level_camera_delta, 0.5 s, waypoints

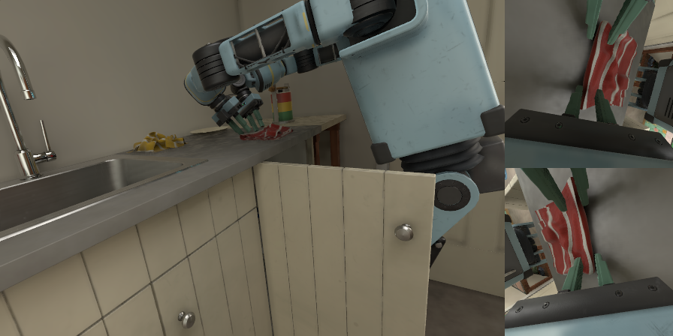R 11 123 1070, 31 85 -43, -71 51 48, 24. L -44 125 982, 57 82 1, 73 -50 -47, 24. Base. Camera 1064, -3 26 96, 99 12 0

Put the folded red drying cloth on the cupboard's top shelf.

R478500516503500504500 L476498515502500503500 B500500500
